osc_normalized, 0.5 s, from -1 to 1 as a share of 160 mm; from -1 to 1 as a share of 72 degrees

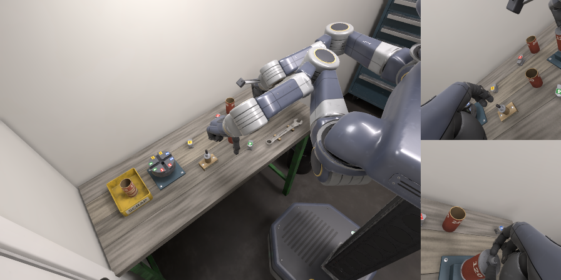R 523 -18 130, 0 0 -100, 83 -55 0, 8, tips 14 31 107, 18 62 109, 7 45 62, -10 43 56, -22 42 51. L 389 273 216, 0 0 -100, -100 9 0, 79, tips 14 1 124, 23 -94 126, 6 -94 126, -10 -40 66, -22 -39 59. Base. Camera 20 582 800, 54 -36 -76, -64 -76 -9

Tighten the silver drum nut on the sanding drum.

[-0.004, -0.050, 0.308, 0.002, -0.001, 0.021, 0.19, 0.001, -0.127, 0.075, -0.020, 0.170, 0.094, 0.000, -0.009, 0.057, 0.003, -0.005, 0.025, 0.005, -0.016, 0.039, -0.001, -0.002, 0.001, 0.000, 0.000, 0.000, -0.65, 0.000, 0.000, 0.000, 0.000, 0.000, 0.000, 0.000, 0.000, 0.000, 0.000, 0.000, 0.000, 0.000, 0.000, 0.000, 0.000, 0.000, -0.001]
